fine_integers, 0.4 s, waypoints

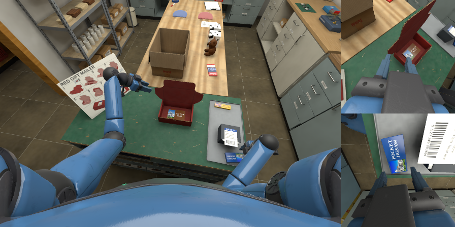R 298 -432 64, 0 0 -100, 100 -1 0, 68. L 657 138 255, 30 -65 -70, -90 -44 2, 42. Base. Head 0 58. Camera 99 0 849, 53 0 -85, 0 -100 0
29804,-43208,6367,-22281,-22138,65,6755,65685,13839,25549,21706,-13442,9002,4236,0,0,0,3,10129

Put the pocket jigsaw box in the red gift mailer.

29834,-43209,1746,-22158,-22328,-30,6755,65708,13846,25536,21706,-13441,9000,4236,-12,-3,0,9,10127
